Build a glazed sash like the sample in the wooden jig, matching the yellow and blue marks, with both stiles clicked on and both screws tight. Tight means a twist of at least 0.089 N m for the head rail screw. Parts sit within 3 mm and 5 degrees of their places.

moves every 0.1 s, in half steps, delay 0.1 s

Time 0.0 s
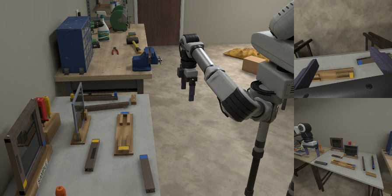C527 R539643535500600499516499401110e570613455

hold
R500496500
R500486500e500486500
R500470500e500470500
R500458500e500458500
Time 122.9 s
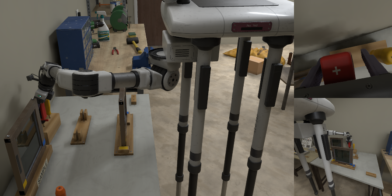C527 R362674559458591501504501600075e441606487

R500472500
R500450500
R500430500
R500418500
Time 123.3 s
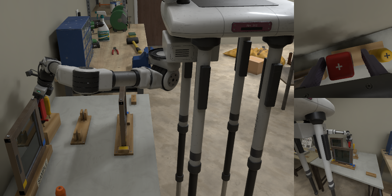C527 R362665559458591501504500600075e442601487

R499416503
R501428502
R500448500
R500468500
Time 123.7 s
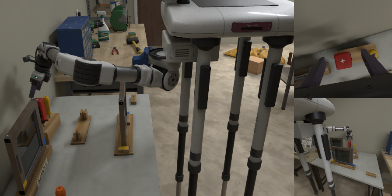C527 R362649559458591501504500600075e444594488

hold
hold
hold
hold
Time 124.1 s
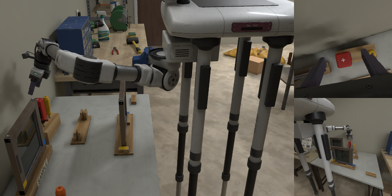C527 R362647559458591501504500600075e444594488

R500500500
hold
hold
hold
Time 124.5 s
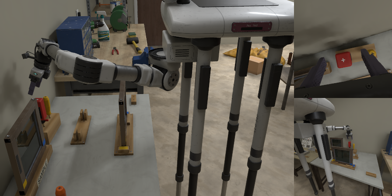C527 R362647559458591501504500600075e444594488

hold
hold
hold
hold
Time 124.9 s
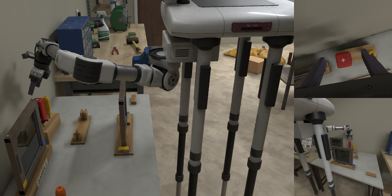C527 R362647559458591501504500600075e444594488

done
